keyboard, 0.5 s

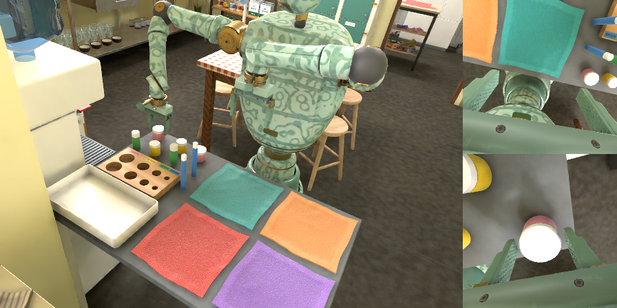R -224 773 1212, 0 100 -1, -86 0 50, 66. L 114 520 931, 0 100 0, -87 0 50, 110. Base. Camera 816, 6 58 81, 99 -11 0

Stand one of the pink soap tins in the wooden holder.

R> f3
